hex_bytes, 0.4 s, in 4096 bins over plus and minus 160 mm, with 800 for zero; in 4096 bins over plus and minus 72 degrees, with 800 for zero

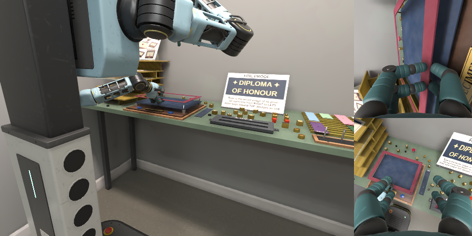R 58 -103 966, 8 79 61, 99 0 -13, 79, tips 18 -48 131, 19 48 131, -19 48 131, -19 -48 131. L -89 184 1049, 44 44 78, -22 90 -39, 0, tips 18 22 131, 19 15 110, -19 17 106, -19 23 130. Base. Camera 1074, 0 29 96, 100 -2 0

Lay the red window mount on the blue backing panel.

80080080080080080049680080080080080080080080080080080080080686583F7CF815802FFF800800800800800800800800800800800800800800800
